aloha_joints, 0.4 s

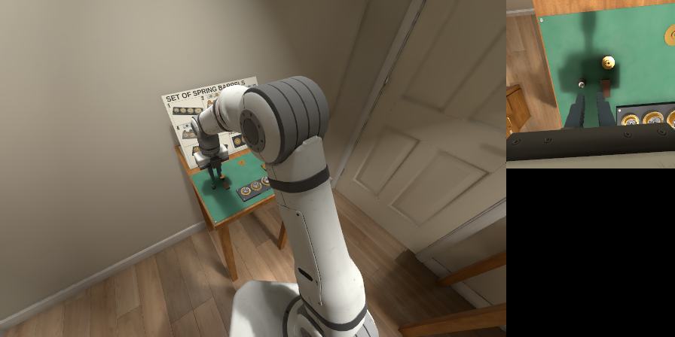R joints -38 27 96 0 57 2, 493 334 76, 0 0 -100, 58 -81 1, 18. Torso joints 444. Base. Camera 5 156 595, 72 5 -70, 6 -100 0
[-0.658, 0.473, 1.675, -0.006, 0.992, 0.042, 0.16, 0.444, 0.000, 0.000, 0.000]

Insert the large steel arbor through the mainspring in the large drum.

[-0.685, 0.510, 1.664, -0.001, 0.962, 0.066, 0.16, 0.444, 0.000, 0.000, 0.000]
